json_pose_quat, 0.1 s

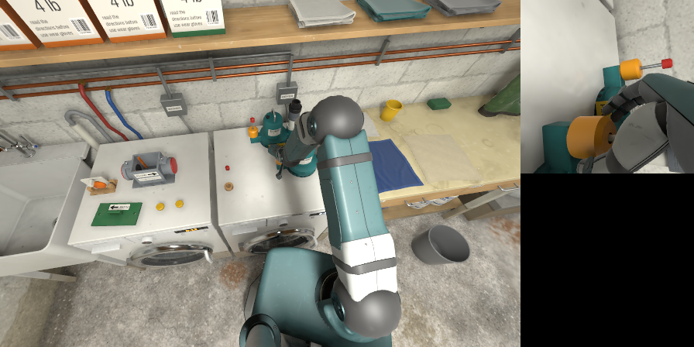R 597 251 92, 41 -25 -88, 52 85 0, 64, tips 15 7 125, 21 86 125, 4 87 125. Base. Head 15 58. Camera 7 191 879, 51 14 -85, 26 -97 0
{"arm": {"position": [0.597, 0.251, 0.092], "rotation": [0.237, 0.262, 0.933, -0.068], "gripper": 0.064, "thumb": [0.015, 0.007, 0.125], "index": [0.021, 0.086, 0.125], "middle": [0.004, 0.087, 0.125]}, "base": [0.000, 0.000, 0.000], "head": [0.262, 1.012]}

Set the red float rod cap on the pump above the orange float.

{"arm": {"position": [0.597, 0.251, 0.114], "rotation": [0.238, 0.263, 0.933, -0.068], "thumb": [0.015, 0.007, 0.124]}, "head": [0.260, 1.010]}
